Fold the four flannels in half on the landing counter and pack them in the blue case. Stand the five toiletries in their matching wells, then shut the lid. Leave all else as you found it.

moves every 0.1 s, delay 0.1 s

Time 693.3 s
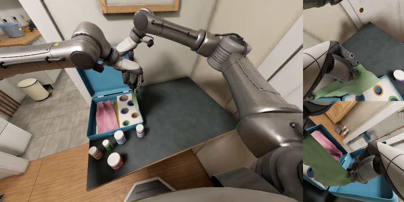C547 R462569380492596525406500467000t517542634i526553635m507551636r489551632e567538343 L477575340499600504406501466000t518455633i530446635m507445635r489448631e375533295 E488546

R477499490t501515495 L478499491t503472486
R477500490501500500500t501515495 L478500490t503472486
R477499491t501515495 L478499490t503472486
R477499490t501515495 L478499491t503472486e485497481
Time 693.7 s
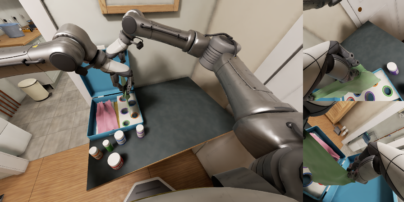C547 R451570376492596526406501467000t517542634i526553635m507551636r489551632e560538344 L467575336499600504406501466000t518455633i530446635m507445635r489448631e367533287 E488546

R477499490t501515495 L478500491t503472486
R477499491501500501500t501515495 L478499490t503472486
R477499491t501515495 L478499490t503472486
R477499490t501515495 L478499491t503472486
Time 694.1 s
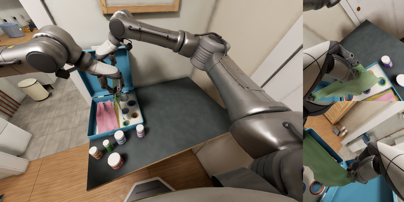C547 R441570373491596527406501467000t517542634i526553635m507551636r489551632e551537344 L457575332499600504406501466000t518455633i530446635m507445635r489448631e360532278 E488546

R478499490t501515495e478497498 L478499491t503472486
R478499491t501515495e479496497 L478499490t503472486
R478498491t501515495 L479499490t503472486
R478499490501500501500t501515495 L479499491t503472486
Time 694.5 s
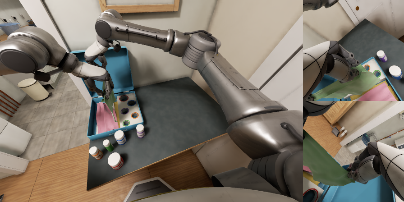C547 R430569369491596527406501467000t517542634i526553635m507551636r489551632e542535343 L446575329500600504406501466000t518455633i530446635m507445635r489448631e354532268 E488546

R478499490t501515495 L479499491t503472486
R478499491t501515495 L479499491t503472486
R477500491t501515495 L478500491t503472486
R478501490t501515495 L478501491t503472486
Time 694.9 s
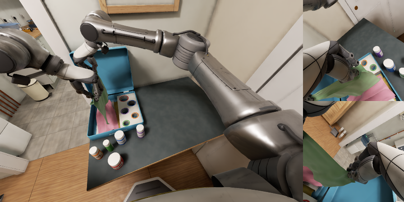C547 R420570365491596527406500467000t517542634i526553635m507551636r489551632e532535341 L437575325500600504406501466000t518455633i530446635m507445635r489448631e350531258 E488546

R478501490t501515495 L479501491t503472486
R478502491t501515495 L480502491t503472486
R479502491t501515495 L480503491t503472486e496496480
R481502492t501515495 L481502492t503472486
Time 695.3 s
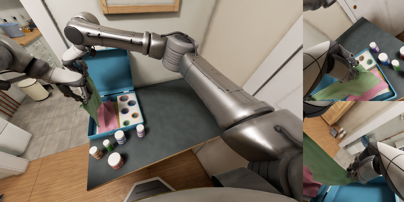C547 R409571362491596528406501467000t517542634i526553635m507551636r489551632e522535339 L427576322499600504406501466000t518455633i530446635m507445635r489448631e347530248 E488546

R484502493t501515495 L485502493t503472486
R488501494t501515495e486497493 L489502494t503472486
R493500496t501515495e490497495 L493501496t503472486
R498500498t502516494i496489496e494501497 L498499497t503472486
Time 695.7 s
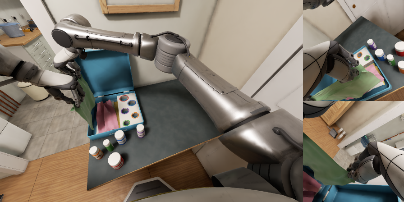C547 R402572359491596528406500467000t517542634i526553635m507551636r489551632e515535336 L420578320500600504406501466000t518455633i530446635m507445635r489448631e346529241 E488546

Rt501515495e495504499 Lt503472486
R502499499t501514495 Lt503472486
Rt502518493i496487495m499494497 Lt503472486
Rt502520492i496485494m499493496 Lt503472486
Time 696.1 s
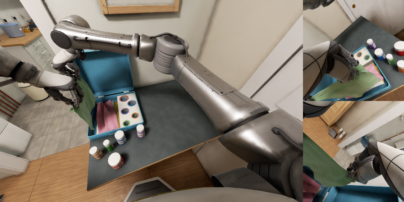C547 R402572359491596528406500467000t517543634i525554636m507551636r489551632e514535336 L419578319499600504406501466000t518455633i530446635m507445635r489448631e346529240 E488546

Rt501514494i497488495m499495497 L501499499t503472486
Rt502518493i496487495m499494497 Lt503472486
Rt501514495i496489496m499495498 Lt503472486
Rt501514495 Lt503472486
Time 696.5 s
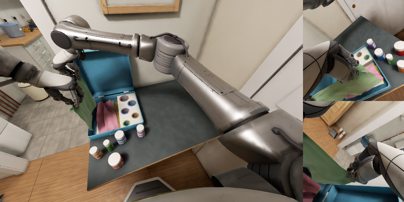C547 R402572359491596528406500467000t517542634i524554636m506551635r489551632e514535336 L419578319499600504406501466000t518455633i530446635m507445635r489448631e346529240 E488546

Rt501516494i498488495m500495497 Lt503472486
Rt501515495i497488495 Lt503472486
Rt501515495 Lt503472486
Rt501514495 Lt503472486
